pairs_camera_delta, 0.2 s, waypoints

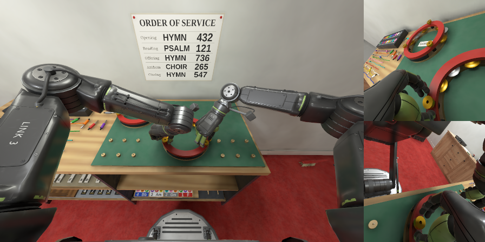R 105 88 532, -1 69 73, -78 44 -43, 34, tips 15 22 124, 24 71 125, 7 71 125, -10 40 66, -21 39 60. L -76 79 540, 0 70 72, 79 44 -43, 34, tips 15 -22 124, 24 -71 126, 7 -72 125, -10 -41 65, -22 -40 59. Base. Head 0 46. Camera 519, 0 -70 -72

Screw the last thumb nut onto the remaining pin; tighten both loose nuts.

R: position x=+0 y=+1 z=-1 rotation rx=+0.0 ry=-0.3 rz=-0.6 grip=+1 thumb thumb_x=+0 thumb_y=+0 thumb_z=+0 middle middle_x=+0 middle_y=+0 middle_z=+0 ring ring_x=+0 ring_y=+1 ring_z=-1 little little_x=+0 little_y=+0 little_z=+0 | L: position x=+0 y=+0 z=-3 rotation rx=-0.1 ry=-0.4 rz=-0.4 grip=-1 thumb thumb_x=+0 thumb_y=+0 thumb_z=+0 index index_x=+0 index_y=+0 index_z=+0 middle middle_x=+0 middle_y=+0 middle_z=-1 ring ring_x=+0 ring_y=+0 ring_z=-1 little little_x=+0 little_y=+0 little_z=-1 | base forward=+0 left=+0 turn_left=+0.0
